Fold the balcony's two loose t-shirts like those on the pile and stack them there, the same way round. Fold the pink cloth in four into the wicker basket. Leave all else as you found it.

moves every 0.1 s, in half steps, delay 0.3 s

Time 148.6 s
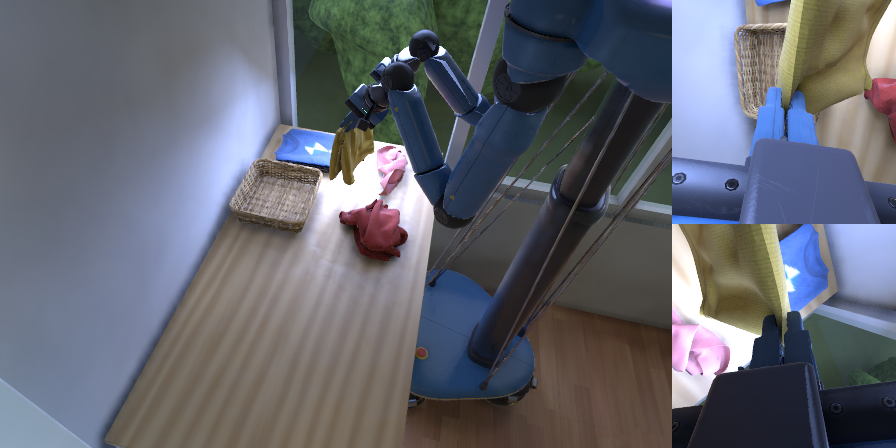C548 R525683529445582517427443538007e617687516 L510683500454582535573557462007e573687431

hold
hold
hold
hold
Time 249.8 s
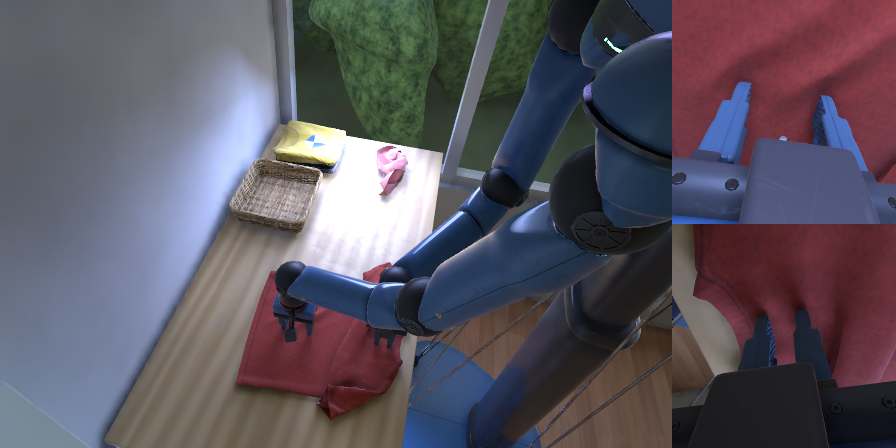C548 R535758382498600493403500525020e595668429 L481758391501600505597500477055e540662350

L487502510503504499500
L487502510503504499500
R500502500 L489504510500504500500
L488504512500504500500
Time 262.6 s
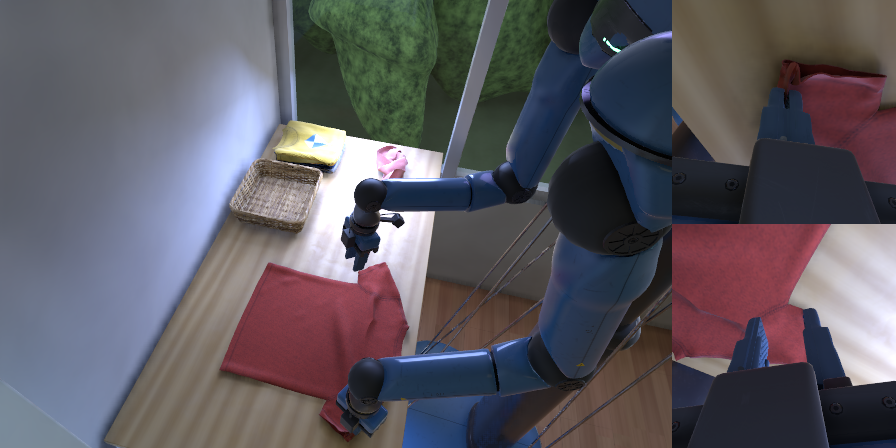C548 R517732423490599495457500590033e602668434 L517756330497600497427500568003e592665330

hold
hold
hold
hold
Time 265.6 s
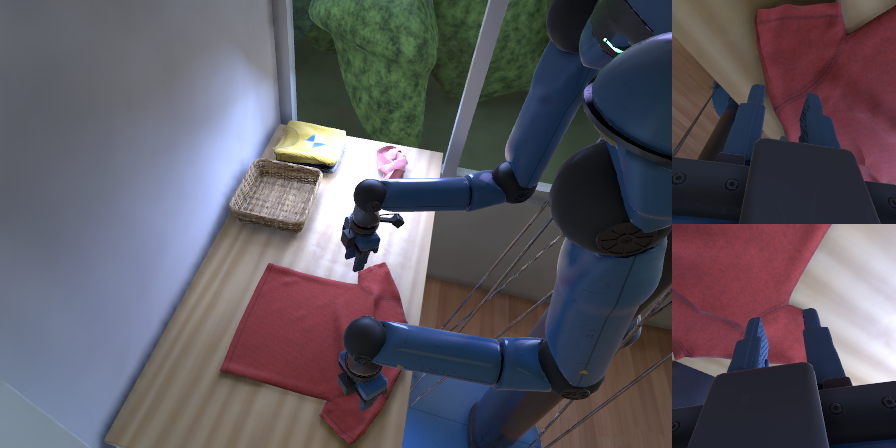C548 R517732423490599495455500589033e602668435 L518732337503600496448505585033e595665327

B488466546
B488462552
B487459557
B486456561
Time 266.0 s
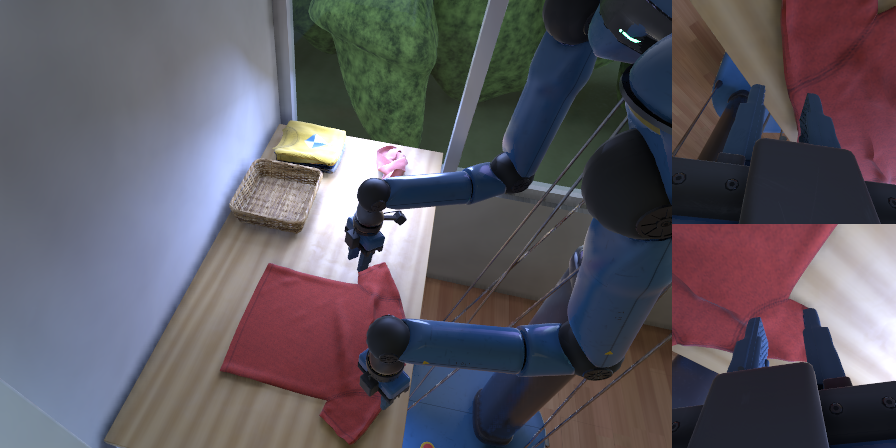C548 R520732423491599494445500583033e603668447 L531731339504600496438505578033e611665339

B485454563
B484453565
B484452567
B485451567
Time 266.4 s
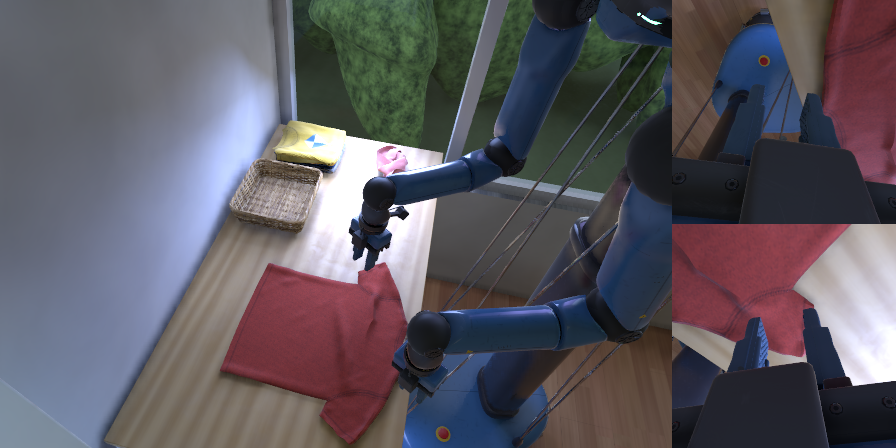C548 R524732424492599493431500572033e601668462 L550731343504600497425505566033e629665358

B485452566
B485454564
B485456561
B486458557
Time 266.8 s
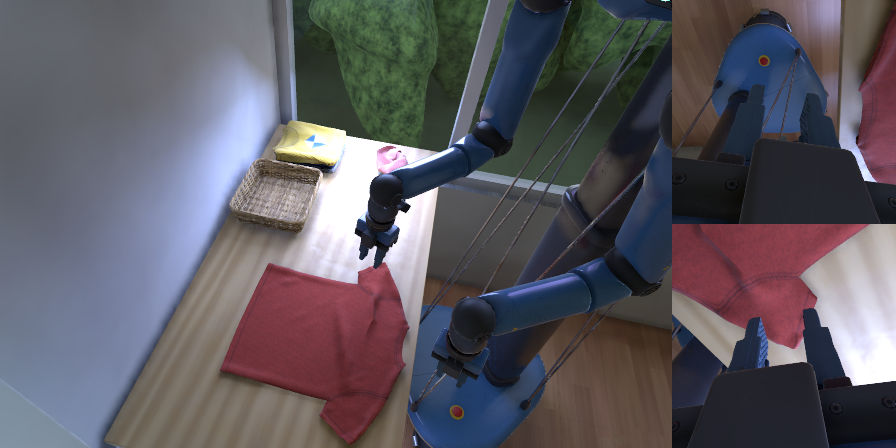C548 R528732425493599491418500557033e596668479 L571731351505600498413505549033e644665382

B487462552
B489466547
B490470541
B491475534
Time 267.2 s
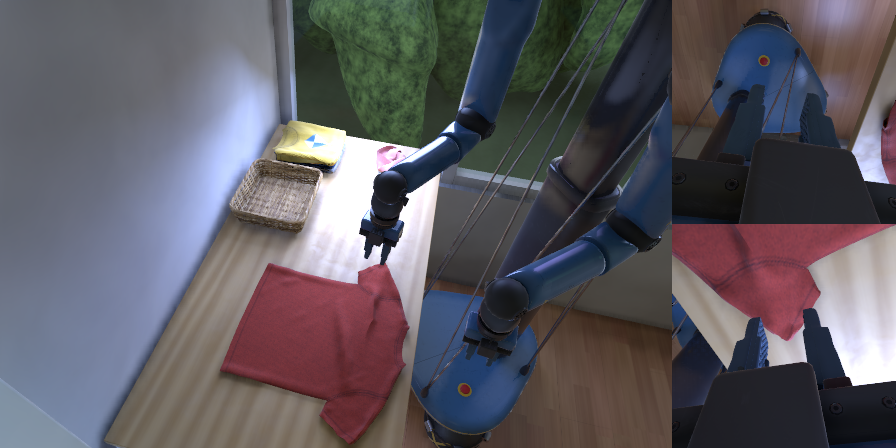C548 R531732427495599490409500541033e589668492 L587731363505600499405505532033e653665406

B492480528
B495486520
B497492512
hold
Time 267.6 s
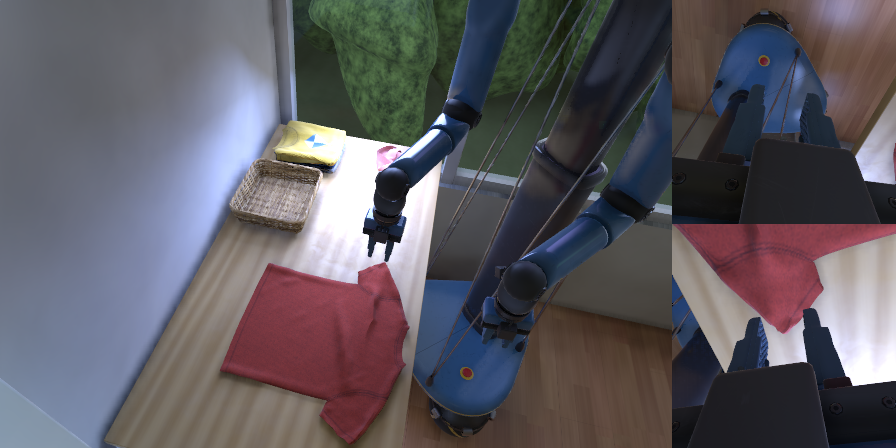C548 R533732429497599490405500530033e584668498 L595731371505600499403505522033e656665418

hold
hold
hold
hold
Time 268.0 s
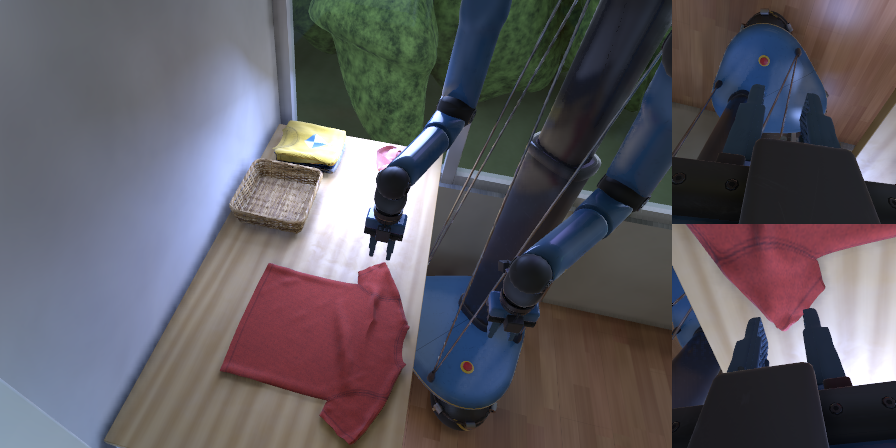C548 R534732430497599489404500526033e582668501 L598731374505600499402505518033e657665424

R498498503 L497498505
R487492506500506500500 L485492517500504500500
R472484507499514497500 L471486529500510500500
R458474512499522497500 L451480545500518500500
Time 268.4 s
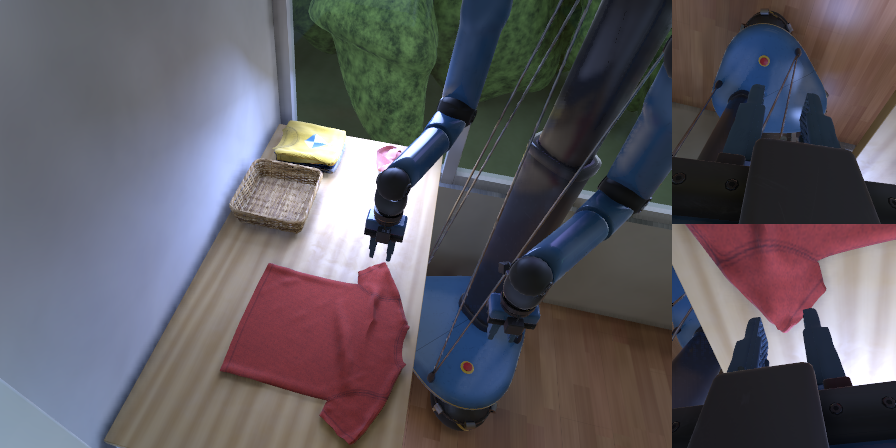C548 R534732429497599490404500526033e582668500 L598731373505600500402505518033e657665423

R446468516499528497500 L438476558500522500500
R439466519499532497500 L435472563500522500500
R439466519501532498500 L434472565502522501500
R445470518502530497500 L438474563502524501500
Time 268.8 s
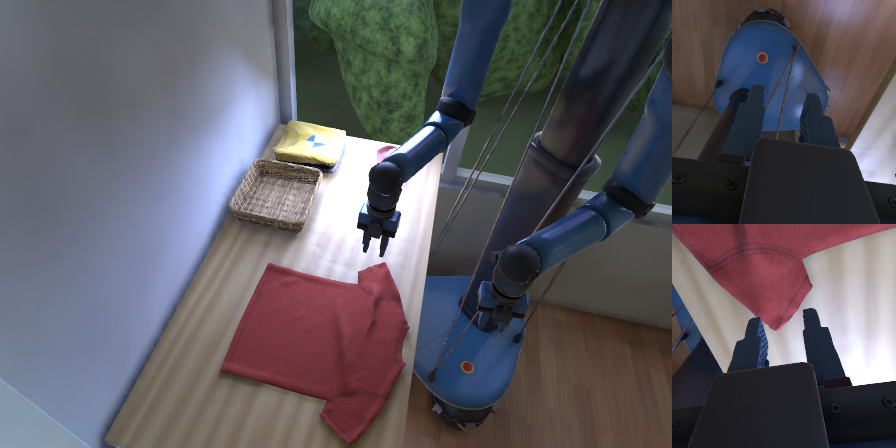C548 R528728431497599489407501536033e581668499 L592729380505600499403506525033e658665419

R444470515499530497500 L442474560502524501500
R446472516499532497500 L443476559502522501500
R448472515499532497500 L444476557502522501500
R449474514499530497500 L448476555500524500500
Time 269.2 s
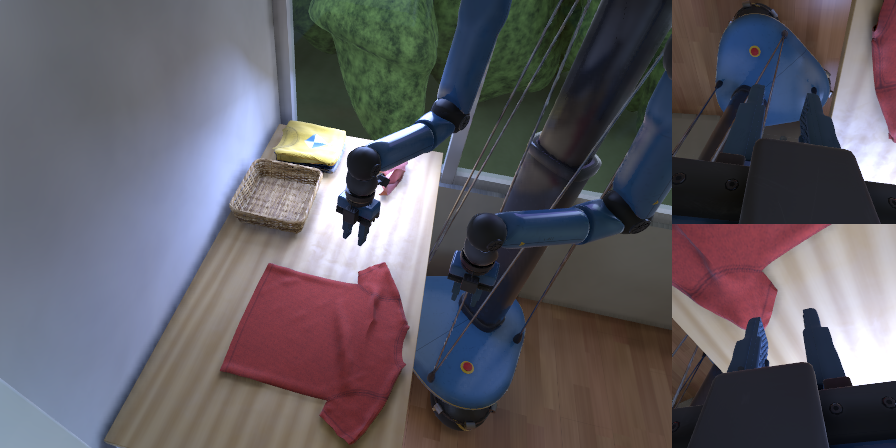C548 R515721435497599490418503557033e576668495 L578723394505600497409506542033e653667411

R449476514500530496500 L450476554500524500500
R449478514502530497500 L454478552503522499500
R451480515501532498500 L456480548503522499500
R453480511498532499500 L460480546500522500500
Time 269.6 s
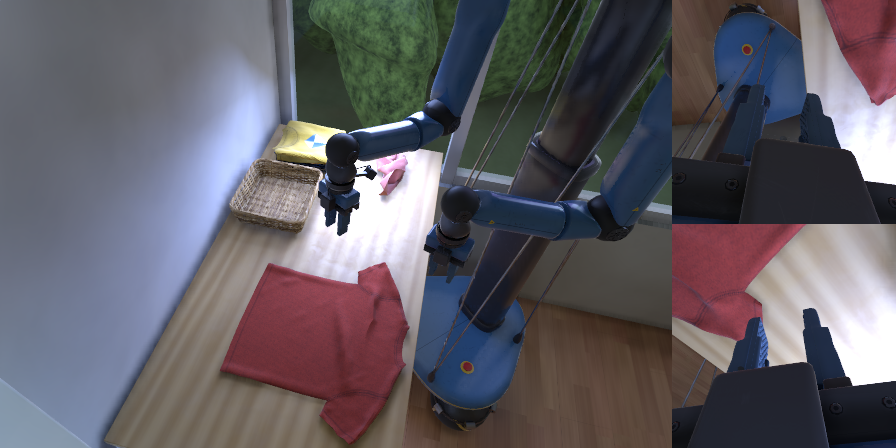C548 R503715438497599490434506575033e569667491 L566717406504600496418506557033e643668408

R456482511498530499500 L463480545498520499500
R456482511500530500500 L466482545498518499500
R455484508499532502500 L466482545500518500500
R455486505499530502500 L467482543500520500500
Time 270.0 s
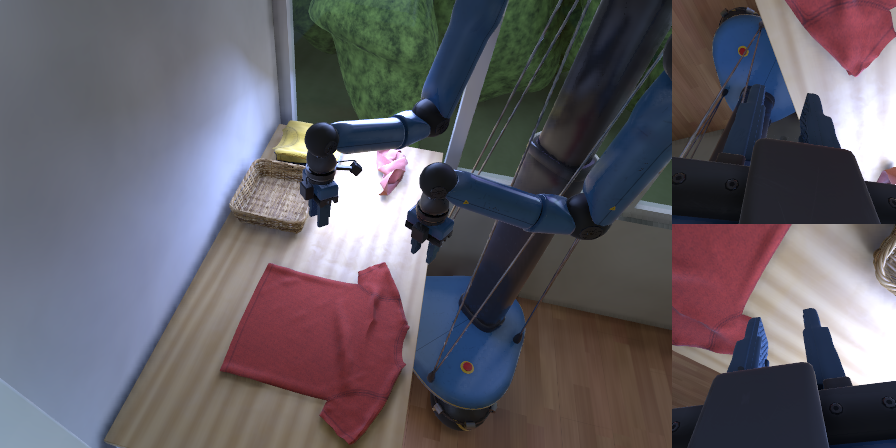C548 R491710441497599490457508590033e560665487 L555712419504600495430506572033e629668409

R456486503498530499500 L469482539498520499500
R457486502498532499500 L470482538498518499500
R460486501499532502500 L471484539498518499500
R460486501499530502500 L474484538498518499500
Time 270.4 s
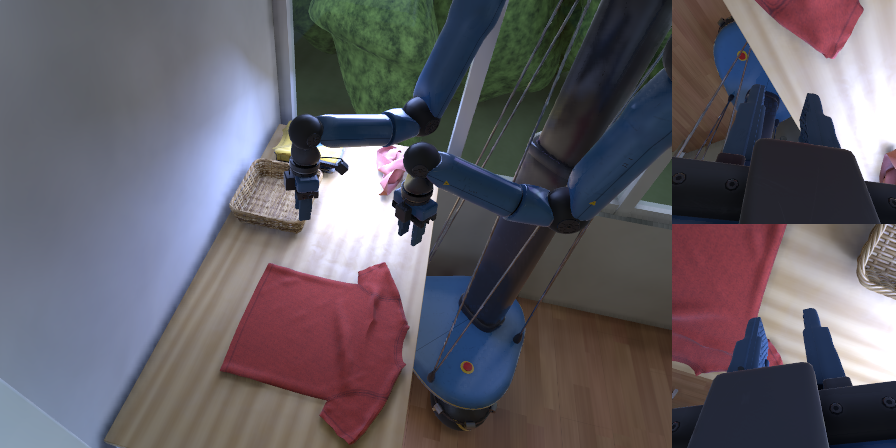C548 R482707443495599490476508597033e555663486 L548709427504600494440507580033e622667412

R460488501498530499500 L476484535500518500500
R461490499498532499500 L477486533500518500500
R463492496499530502500 L481488531498518499500
R472494497499524502500 L485490524498516499500
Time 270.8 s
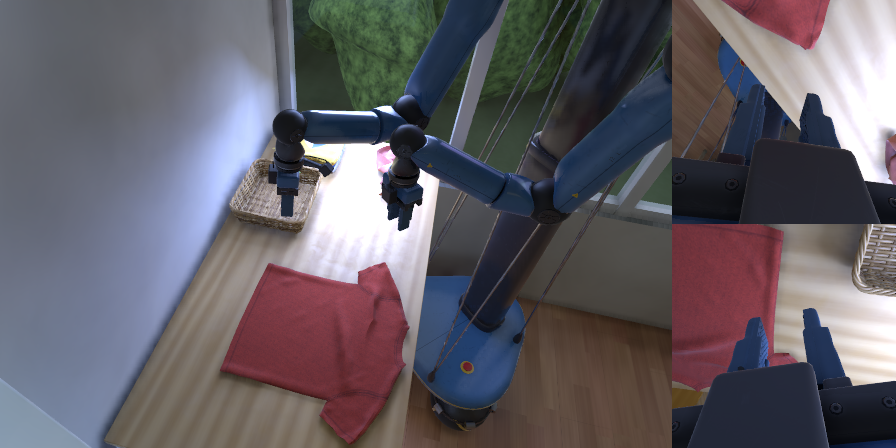C548 R472704443493599491503509600033e546660483 L541705437504600491454509588033e612664417

R479496499500518500500 L490492517500510500500
L496496510500506500500
R498498499
hold
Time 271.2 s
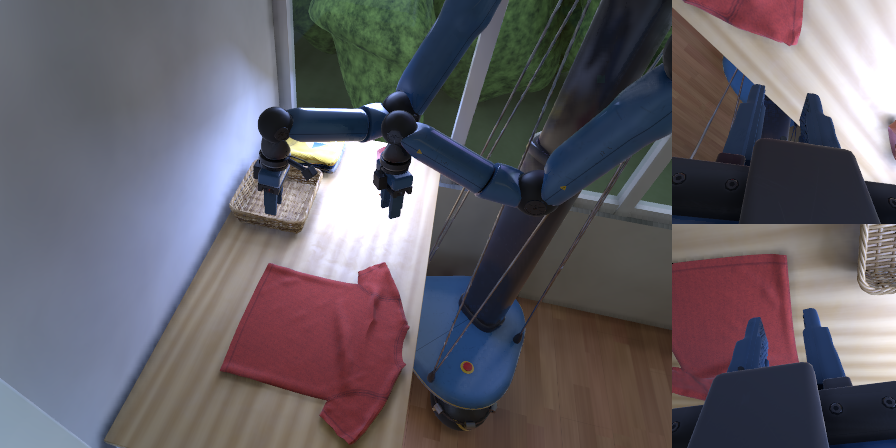C548 R465703443491599492523510597033e541657481 L537703443503599490465510593033e608662420

hold
hold
hold
R500502500 L500502500
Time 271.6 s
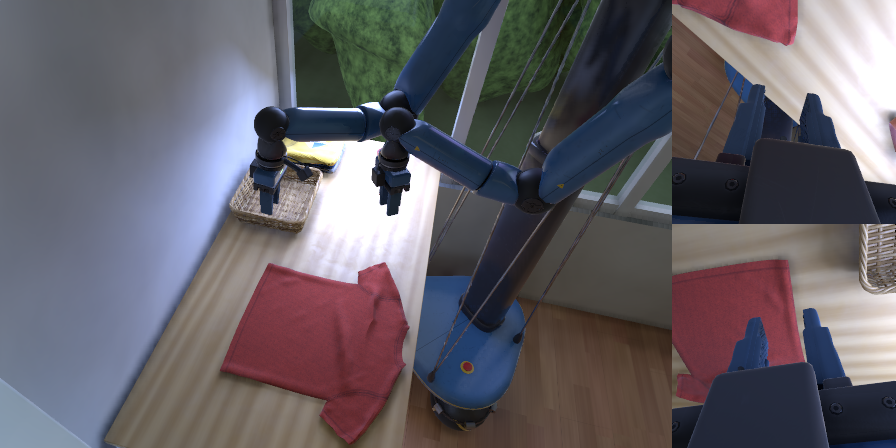C548 R464702443491599492526510596033e541657481 L537702443503599490467511594033e607662420

R502512501e502512501 L500510500e498512499
R502524501e502528501 L500524500e498526499
R500534500e500538500 L500536500e498538499
R498544499e500542500 L500544500e500542500
R500554500e502544501 L500552500e501542498
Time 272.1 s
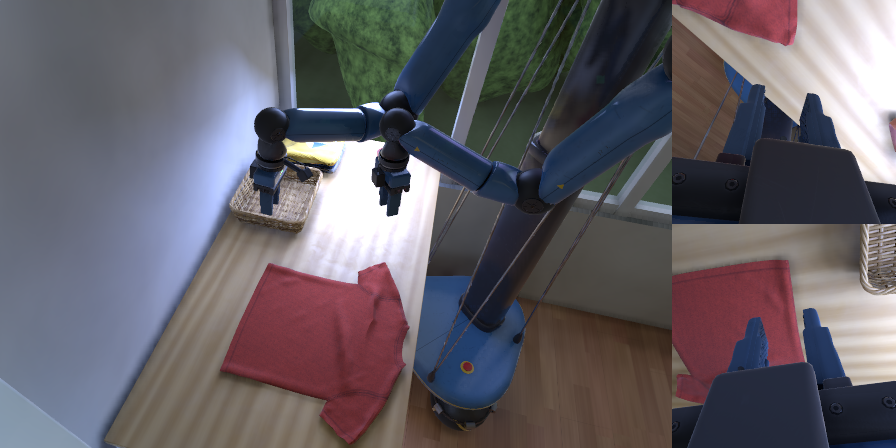C548 R464704443491599492525510596033e541658481 L537704443503599490467510594033e607663420

R500548500e503542502 L500548500e501542498
R500540500e502542501 L500540500e500540500
R500538500e502542501 L503538499e500540500
R502540501e502542501 L503540499e500540500
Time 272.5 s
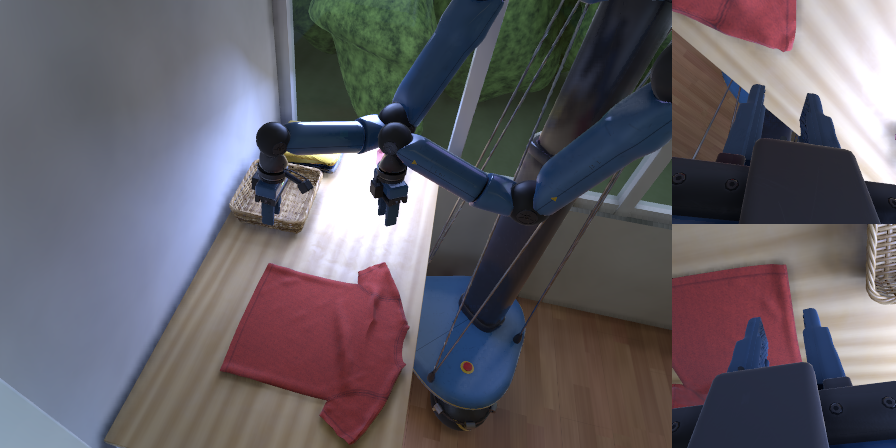C548 R464714443491599492525510596033e541666481 L537714443503599490467510594033e608672420

R502540501e502542501 L500540500e500540500
R500538500e500542500 L500540500e497540501
R500542500e500542500 L500542500e500542500
R500540500e500542500 L500540500e500542500
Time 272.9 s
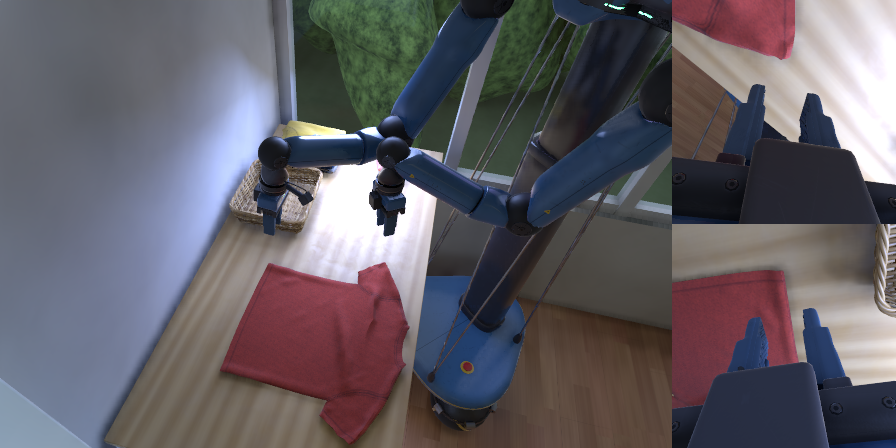C548 R464724443491599492525510596033e541678481 L537724443503599490467510594033e608684420

R500540500e500542500 L500540500e500540500
R500540500e500540500 L500540500e500540500
R500538500e502540501 L502540501e500540500
R500534500e500540500 L502534501e497540501
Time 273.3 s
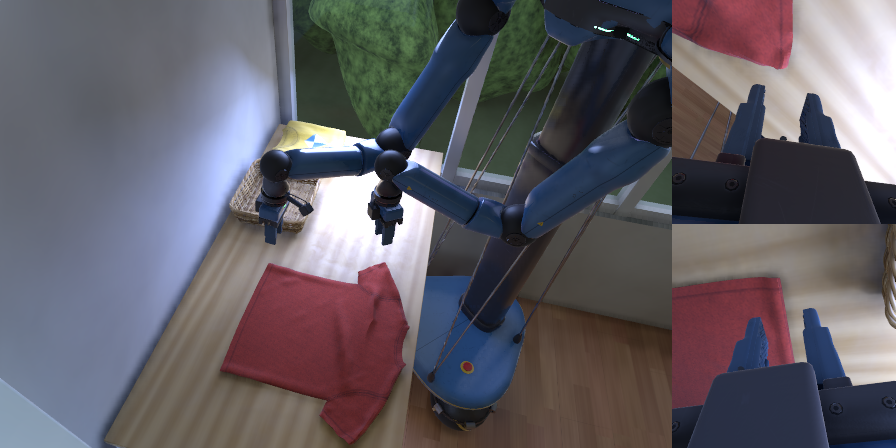C548 R464733443491599492525510596033e541687481 L537733443503599490467510594033e608693420

R500526500e500538500 L500524500e497538501
R500512500e500524500 L500512500e497522501
hold
hold
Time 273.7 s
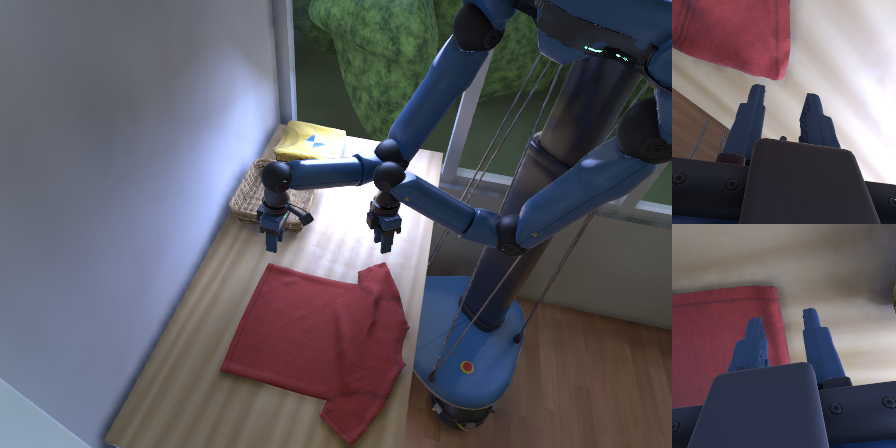C548 R464742443491599492525510596033e541696481 L537741443503599490467511594033e608702420

hold
hold
R501502498 L500502500
R500510496 L499510497500498500500
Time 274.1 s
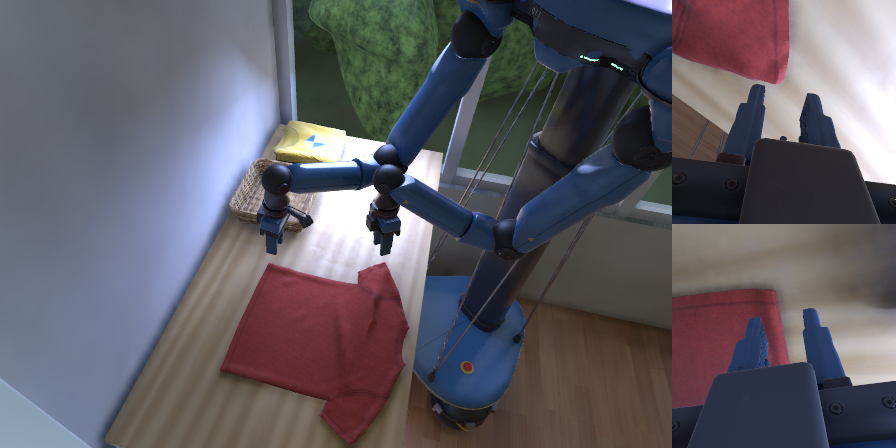C548 R464742443491599492525510596033e541697481 L537742443503599490467510594033e607702420

R499520490 L500520493
R499532486 L502532489501496498500
R500540481 L501540487501496498500
R499542478 L501544484500496500500
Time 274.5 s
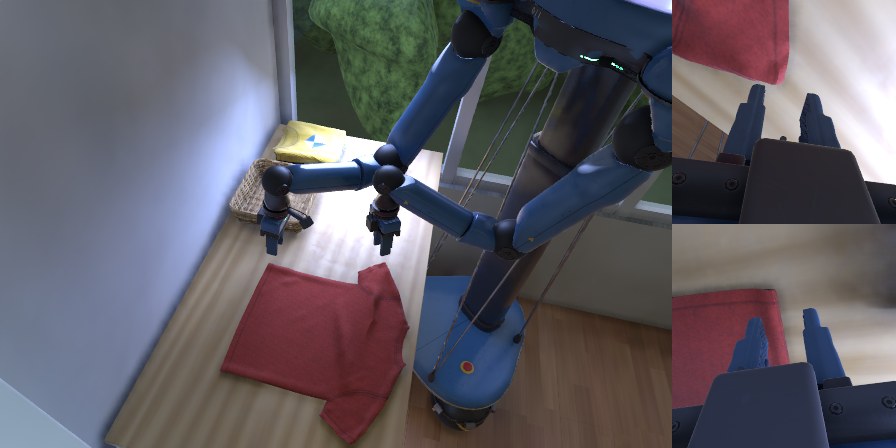C548 R464743442491599492525510596033e541697481 L537743443503599490466511594033e608702420

R498542480497502501500 L502544485500494500500
R498534485 L502534489
R500524488 L500524493
R500512493
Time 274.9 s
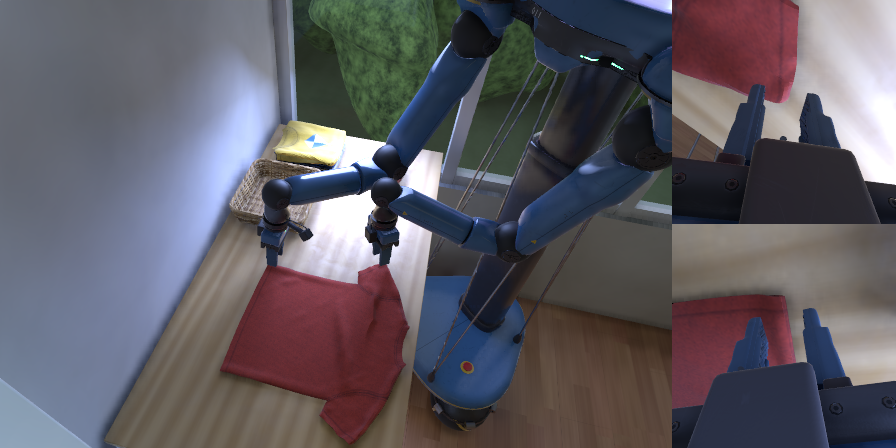C548 R463751439491599492525510596033e540696479 L537751440504599490464511593033e609703419

L501502498500498500500
L500500500
hold
hold
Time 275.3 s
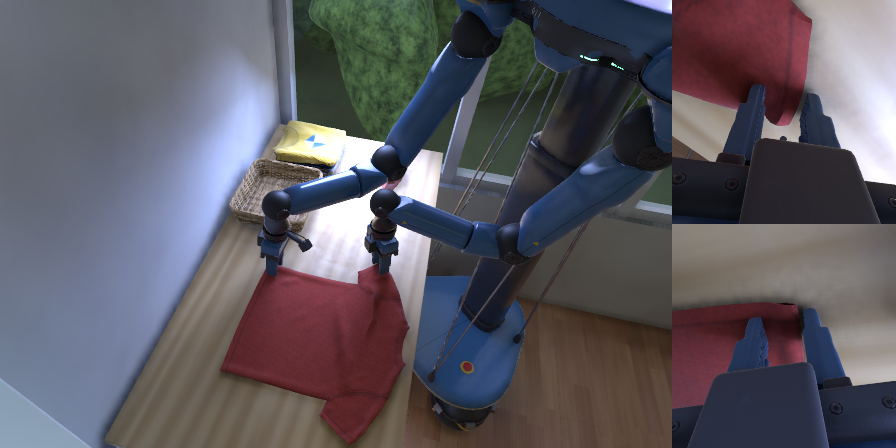C548 R463757436491599491526511596033e539695478 L537757439505599491462510592033e610704418

L500500500
R500502500 L500502500
L500504500
R500502500 L503506499
hold
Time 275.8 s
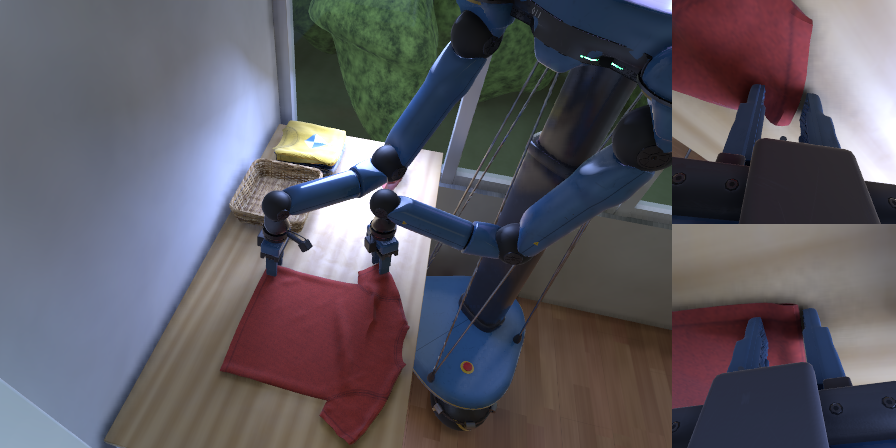C548 R463757436491599491526511596033e540695478 L537757439505599491461510592033e610704418

R500502500500500500495 L503506499500500500495
R501502498 L502506497
R499504497500500500489 L503506495500500500490
R499504494
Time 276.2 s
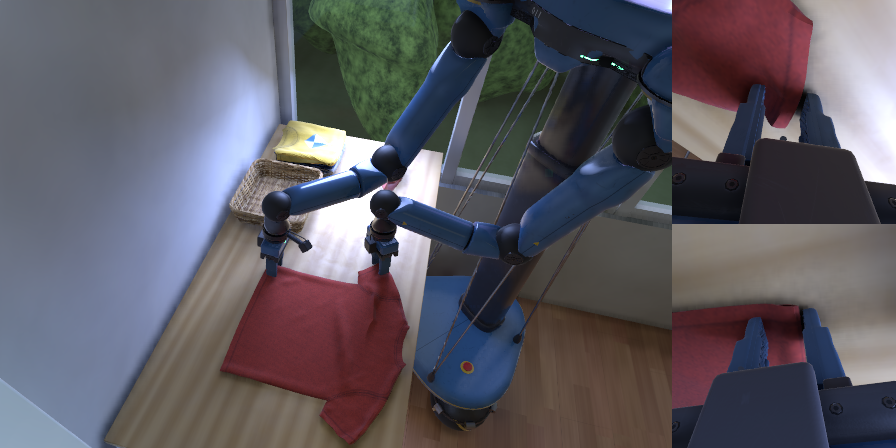C548 R463758436490599491526511596033e539695478 L537758439504599491461510592033e610704418

R497502493500500500487 L502504497498500499493
R497502493 L503504495
R499502494500500500493 L503506495501500498495
R499502494 L503504495
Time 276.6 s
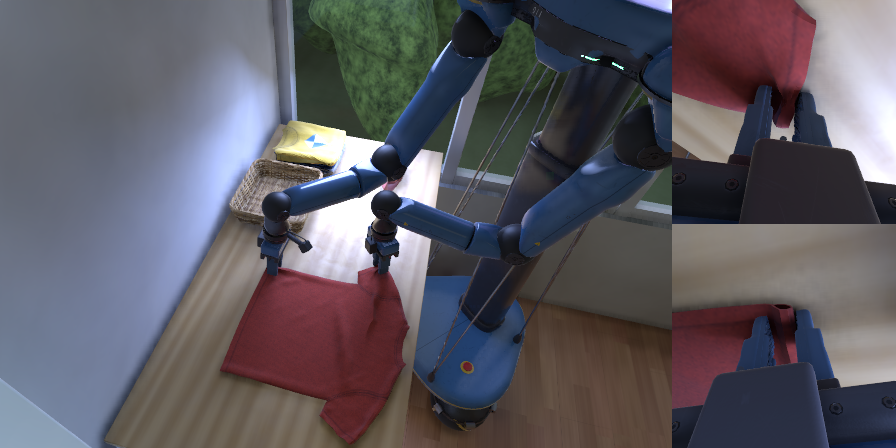C548 R463758435491599492526511596017e539695477 L538758438504599490461511592016e610704417

R498502496500500500497 L503504495500500500496
R498504496 L503504495
R499504497500500500495 L502506497
R499504497 L502504497
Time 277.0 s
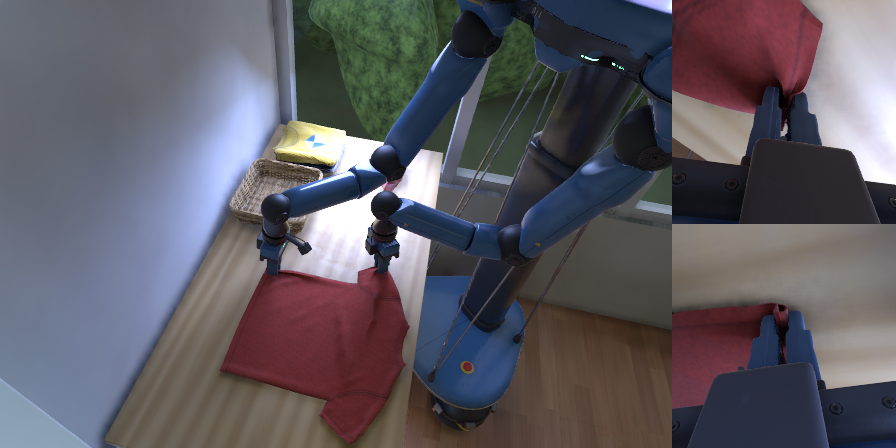C548 R463758434491599492526511596004e539694477 L538758437505599491461510592006e611704417

R499506497 L503504495
R499506497
hold
hold
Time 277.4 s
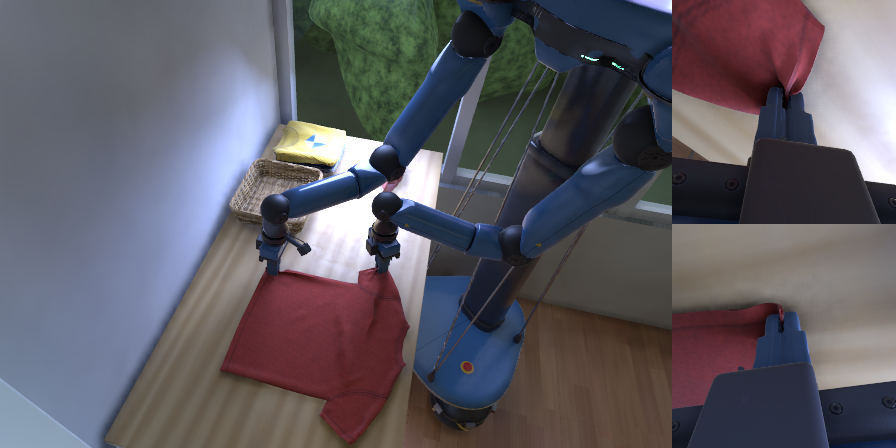C548 R462758434491599491526511596002e538694476 L538758437504599491461510592005e611704417

R500504500 L501506498
hold
R500506500
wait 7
R499500497502500501500 L500494493500504500500
R499494494 L498482487502508501500
R498488492503500502500 L495466481505512503495
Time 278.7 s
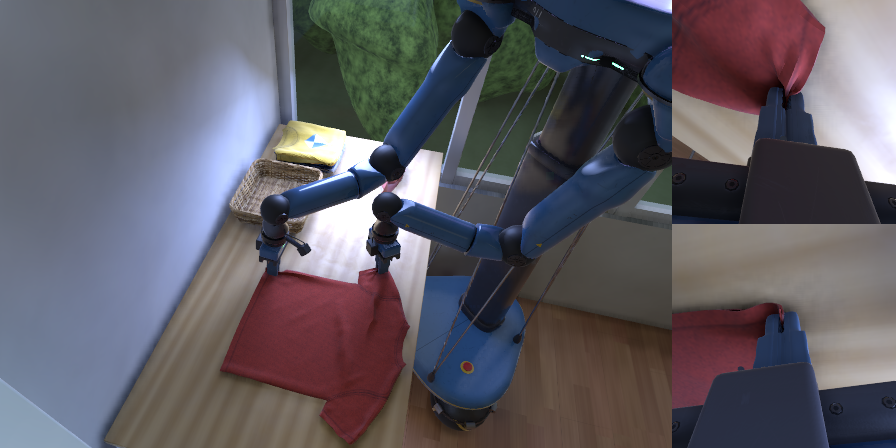C548 R462758433491599491526511596002e538694476 L538758436504599491461510592005e611704417

R498480492504500505500 L494456475505514503500
R497478489504500505500 L493454472504516505500
R497480489505500503500 L493458470504516505500
R496480488505498503500 L492462467505516503500
